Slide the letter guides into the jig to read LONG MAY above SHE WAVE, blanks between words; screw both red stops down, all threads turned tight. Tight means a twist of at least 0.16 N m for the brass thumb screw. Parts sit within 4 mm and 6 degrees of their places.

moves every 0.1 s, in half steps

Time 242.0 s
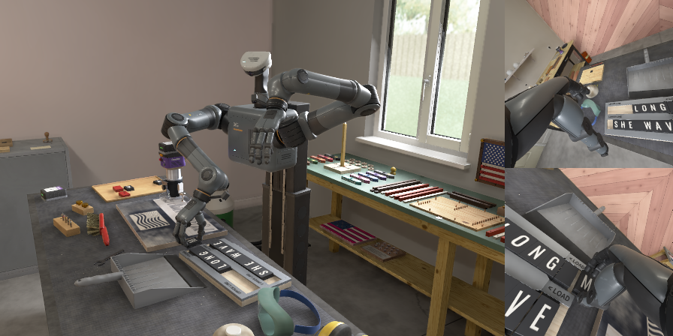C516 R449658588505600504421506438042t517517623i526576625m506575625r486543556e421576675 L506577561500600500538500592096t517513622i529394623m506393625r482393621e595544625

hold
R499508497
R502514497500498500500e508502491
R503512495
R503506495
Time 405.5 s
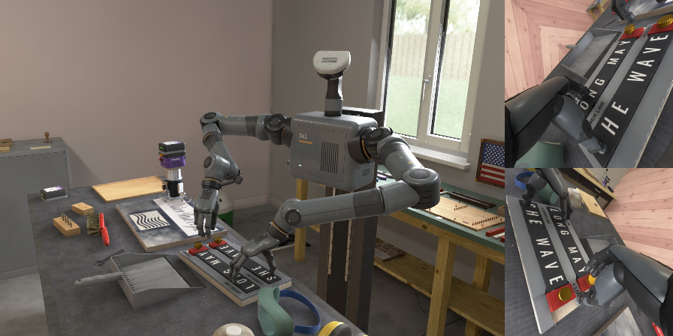C516 R464648585500600501480501402042t516517623i526576625m506576625r487540566e456578695 L500660535498600499599502516096t517508622i529394623m506393625r482393621e610590522

R483500489498424499500e495438482
R483500489500430500500e492454473 Lt501499501
R485500490500432500500e491478467
R488502489501434498500e488494463
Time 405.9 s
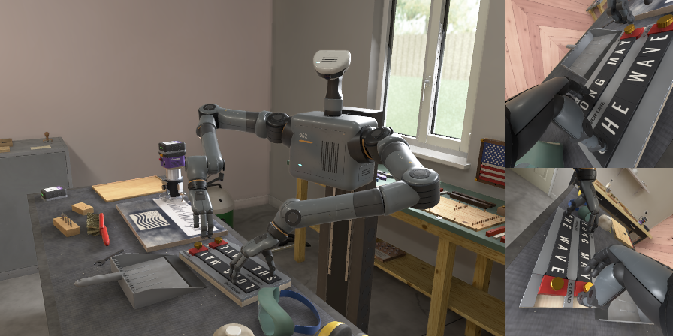C516 R461648583500600500531500405042t516517623i526576625m506576625r487540566e455569690 L500660535498600499599502516096t518508623i529394623m506393625r482393621e610589522

R489502491501428498500
R489500491500420500500
R491500489501412498500
R491502489501406498500 Lt500500499
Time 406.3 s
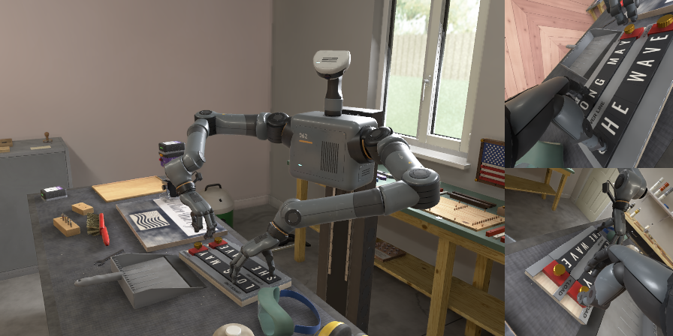C516 R459648581500600500579500439042t516517623i526576625m506576625r487540566e452573679 L500660535498600499599502516096t518508623i529394623m506393625r482393621e610590522

R488502489501400498500e492534411
R487502491500400500500e499526401
R488502489502402501500e506520401
R489506491502406501500e512516407
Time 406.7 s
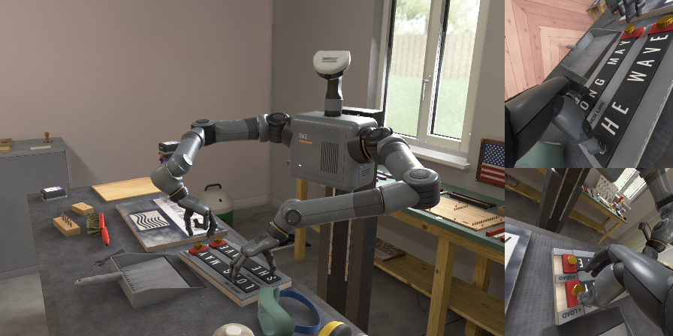C516 R457648580501600499600499498042t516517623i526576625m506576625r487540566e451580659 L500660535498600499599502516096t518509622i529394623m506393625r482393621e610590522

R490508493503416502500
R491508496503434502500
R491506496502454501500
R494508498502476501500
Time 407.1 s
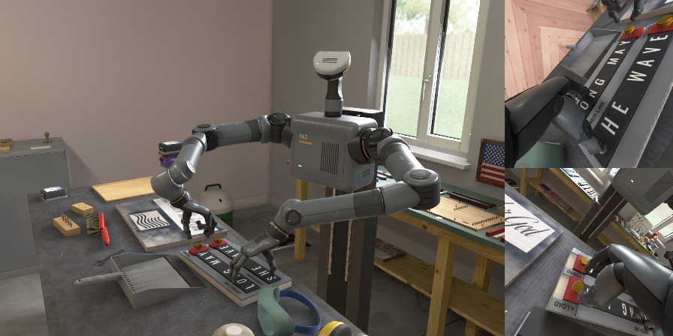C516 R455649579501600499588499548042t516517623i526576625m506576625r487540566e454582647 L500660535498600499599502516096t518509622i529394623m506393625r482393621e610590522

R496506499502490501500
hold
R498502499
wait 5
Rm500499500
